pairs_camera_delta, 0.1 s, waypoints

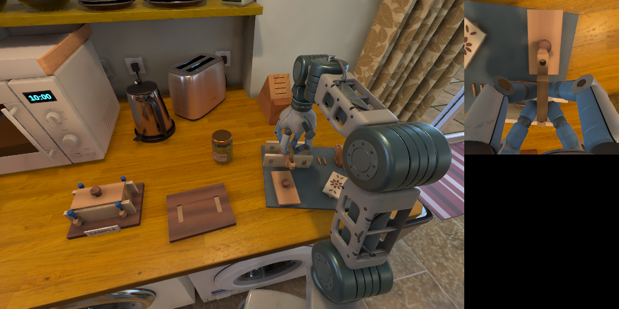R 195 -23 674, 0 70 71, -75 -47 47, 19, tips 0 -17 156, 21 0 156, 0 20 157, -18 0 156. Base. Head 21 45. Camera 623, 0 -71 -71

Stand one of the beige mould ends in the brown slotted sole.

position x=-52 y=+21 z=-12 rotation rx=-0.1 ry=-0.4 rz=-0.1 grip=-14 thumb thumb_x=+0 thumb_y=+23 thumb_z=-13 index index_x=-34 index_y=+0 index_z=-22 middle middle_x=+0 middle_y=-35 middle_z=-24 ring ring_x=+32 ring_y=+0 ring_z=-22 | base forward=+1 left=+0 turn_left=+0.0 | head pan=-0.2 tilt=+0.0
